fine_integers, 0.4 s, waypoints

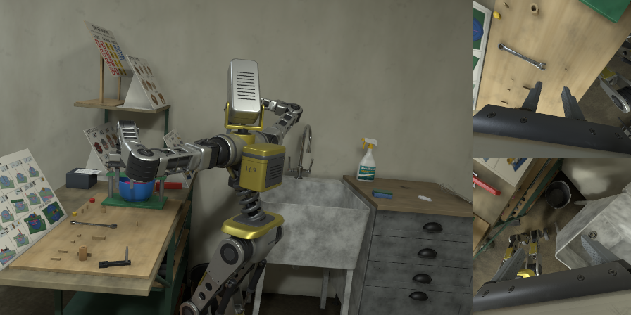R 308 -349 298, 0 0 -100, 0 -100 0, 110. L 287 379 175, 1 0 -100, -67 -74 0, 39. Base. Camera -757 1244 580, 54 -82 -20, -82 -56 9
30810,-34868,29785,-31412,-8,16,11000,28669,37927,17537,-29329,11249,-103,3913,0,0,0

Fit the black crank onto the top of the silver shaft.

30799,-34869,29793,-31423,-10,13,11000,22249,45425,15493,-31271,2806,-74,3910,14,-1,4
